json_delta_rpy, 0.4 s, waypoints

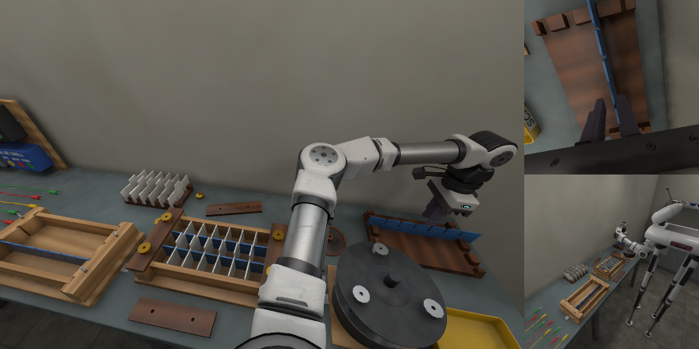R 699 -382 962, 0 0 -100, 100 -2 0, 18. Base. Camera 254 16 1409, 77 15 -63, 19 -98 0

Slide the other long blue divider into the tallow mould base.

{"arm": {"position": {"x": -0.4, "y": -0.7, "z": -42.7}, "rotation": {"roll": -0.1, "pitch": 0.0, "yaw": 0.0}}, "base": {"forward": 0.0, "left": 0.1, "turn_left": 0.0}}
